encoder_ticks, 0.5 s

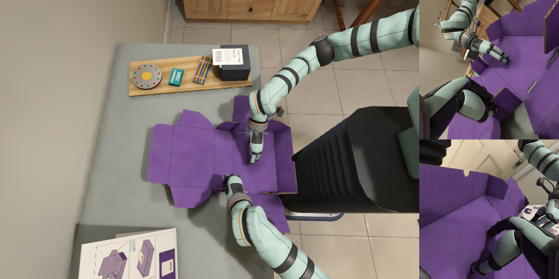R joints 38 27 -42 89 86 -76 -28, 447 -41 815, 10 1 -99, 0 100 1, 62, tips 12 3 105, 17 74 106, 4 80 105. L joints 48 37 -43 83 95 -69 -41, 538 100 874, 28 0 -96, 0 100 0, 0, tips 12 -33 103, 18 -43 105, 4 -45 104. Torso joints 286. Base. Camera 592 174 1533, 1 -33 -94, -100 -2 0
2480,2358,1570,3063,3032,1185,1733,62,12,3,105,17,74,106,4,80,105,2599,2465,1561,2988,3129,1262,1587,0,12,-33,103,18,-43,105,4,-45,104,286,0,0,2048

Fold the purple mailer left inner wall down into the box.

2476,2351,1566,3048,3020,1191,1723,68,13,0,105,17,79,105,4,80,105,2530,2516,1562,3150,3078,1259,1684,0,16,-48,97,17,-32,99,4,-41,103,285,0,0,2048
